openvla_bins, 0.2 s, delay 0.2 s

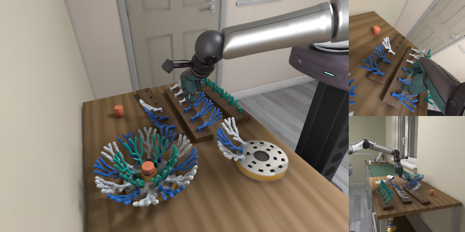R 50 -51 729, 7 81 58, -32 -53 79, 11, tips 15 28 125, 15 65 125, 7 43 74, -10 40 66, -21 39 59. Base. Camera 508, -6 -82 -57

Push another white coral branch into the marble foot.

109 127 155 128 126 124 28 128 128 128 128 128 128 128 128 128 128 128 128 128 128 128 128 128 128
